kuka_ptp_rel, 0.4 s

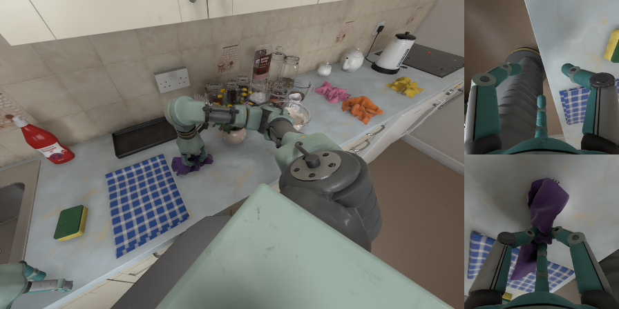R joints 51 49 -52 113 114 -131 -59, 454 -283 965, 4 -2 -100, -93 37 -5, 7, tips 0 -11 146, 10 6 145, -10 7 145. L joints 106 44 -123 124 -114 77 50, 403 210 1000, 0 0 -100, 99 -10 0, 73, tips 0 45 146, 39 -22 146, -39 -22 147. Torso joints 465. Base. Head -50 50. Camera 77 -60 1496, 41 -49 -77, -77 -64 0

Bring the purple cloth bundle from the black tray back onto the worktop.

R: PTP_REL {A1 4.43, A2 -9.16, A3 -4.02, A4 -5.98, A5 -0.97, A6 -1.49, A7 -0.14}
R: GRIP(6.5)
R: SET_thumb({thumb_x 0.0, thumb_y -0.6, thumb_z 1.1})
R: SET_index({index_x 1.5, index_y 0.3, index_z 1.3})
R: SET_middle({middle_x -1.5, middle_y 0.6, middle_z 1.4})
L: GRIP(73.9)
SET_base({forward -11.9, left -22.3, turn_left -4.30})
